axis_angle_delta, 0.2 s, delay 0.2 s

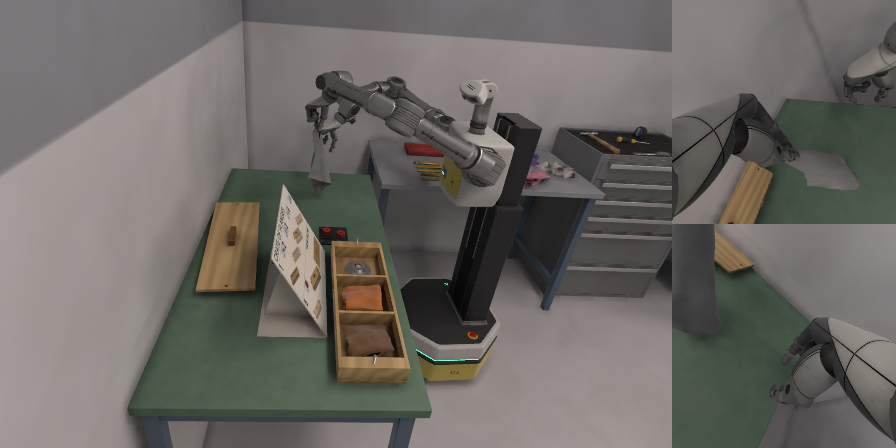R 625 -323 153, 0 0 -100, 100 9 0, 22, tips 14 25 134, 16 78 136, 7 47 80, -11 43 71. L 685 -101 328, 0 0 -100, -75 67 0, 0, tips 17 -43 136, 19 -55 136, 7 -49 67, -11 -47 60. Base. Camera 814 1566 866, -12 -85 -51, -99 10 7

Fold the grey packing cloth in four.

right position: 0.0 0.1 0.0; gripper: 2.2; thumb: 0.0 0.0 0.0; index: -0.1 0.0 0.0; middle: 0.0 0.0 0.0; ring: 0.0 0.0 0.0
left position: 2.4 0.8 0.2; rotation: 0.04 -0.13 0.99 2.5; thumb: 0.4 -3.4 -1.5; index: 0.5 3.0 -1.6; middle: 0.0 0.1 0.1; ring: 0.0 0.0 0.0
base: 0.0 0.0 0.0
